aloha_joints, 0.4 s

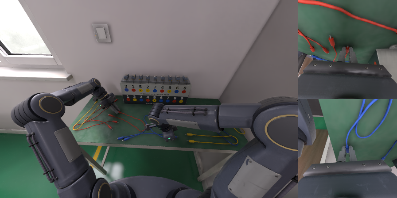R joints -29 24 15 113 -40 80 146, 339 -107 818, 6 -41 -91, 99 14 0, 10. L joints 20 35 10 72 6 85 -116, 505 254 817, -16 -55 -82, 96 -27 0, 10. Torso joints 313. Base. Camera 56 6 1335, 75 5 -66, 6 -100 0
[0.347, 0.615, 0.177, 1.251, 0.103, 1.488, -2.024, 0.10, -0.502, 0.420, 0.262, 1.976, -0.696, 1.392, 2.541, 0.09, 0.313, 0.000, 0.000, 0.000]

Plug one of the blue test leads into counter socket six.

[0.346, 0.616, 0.177, 1.252, 0.104, 1.486, -2.024, 0.20, -0.501, 0.424, 0.261, 1.976, -0.697, 1.390, 2.542, 0.20, 0.313, 0.000, 0.000, 0.000]
